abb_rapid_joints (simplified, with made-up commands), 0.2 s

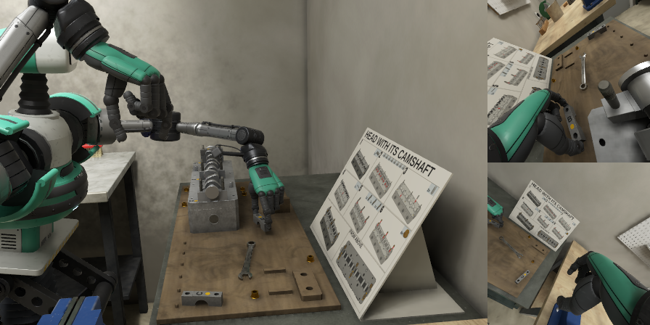R joints 121 87 -56 120 -81 107 -147, 348 -347 1215, 0 0 -100, 100 1 0, 30, tips 15 16 125, 15 78 126, 6 44 74, -10 40 66, -22 39 59. L joints 89 40 -84 86 102 -57 -33, 561 65 894, 0 0 -100, -29 96 0, 48, tips 15 -3 125, 15 -88 126, 6 -43 70, -10 -40 62, -21 -39 56. Torso joints 218. Base. Camera 466 -1036 1341, 5 97 -26, 100 -6 -5
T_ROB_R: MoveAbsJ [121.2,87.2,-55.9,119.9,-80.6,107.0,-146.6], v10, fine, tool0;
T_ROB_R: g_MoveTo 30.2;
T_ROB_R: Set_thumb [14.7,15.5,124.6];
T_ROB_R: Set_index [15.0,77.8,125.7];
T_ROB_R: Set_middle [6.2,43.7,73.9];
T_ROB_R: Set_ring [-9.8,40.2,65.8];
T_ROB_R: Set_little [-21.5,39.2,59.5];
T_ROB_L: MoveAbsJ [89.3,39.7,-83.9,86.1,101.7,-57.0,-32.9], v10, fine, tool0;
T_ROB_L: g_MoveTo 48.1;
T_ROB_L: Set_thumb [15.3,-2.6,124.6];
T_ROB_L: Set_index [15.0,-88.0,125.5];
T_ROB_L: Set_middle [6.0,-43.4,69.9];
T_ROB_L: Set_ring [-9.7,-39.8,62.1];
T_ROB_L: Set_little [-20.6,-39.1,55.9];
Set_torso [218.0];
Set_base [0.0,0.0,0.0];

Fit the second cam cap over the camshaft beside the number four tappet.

T_ROB_R: MoveAbsJ [121.4,87.1,-55.8,119.9,-80.5,107.3,-146.5], v10, fine, tool0;
T_ROB_R: g_MoveTo 30.4;
T_ROB_R: Set_thumb [14.7,15.6,124.6];
T_ROB_R: Set_middle [6.1,44.0,74.1];
T_ROB_R: Set_ring [-9.8,40.2,66.0];
T_ROB_R: Set_little [-21.4,39.3,59.5];
T_ROB_L: MoveAbsJ [93.3,43.9,-83.8,91.8,100.7,-58.0,-25.0], v200, fine, tool0;
T_ROB_L: g_MoveTo 33.1;
T_ROB_L: Set_thumb [15.3,-20.6,124.6];
T_ROB_L: Set_index [16.2,-70.4,124.7];
T_ROB_L: Set_middle [6.0,-43.4,66.9];
T_ROB_L: Set_ring [-9.7,-39.8,59.1];
T_ROB_L: Set_little [-20.1,-39.8,54.5];
Set_torso [217.2];
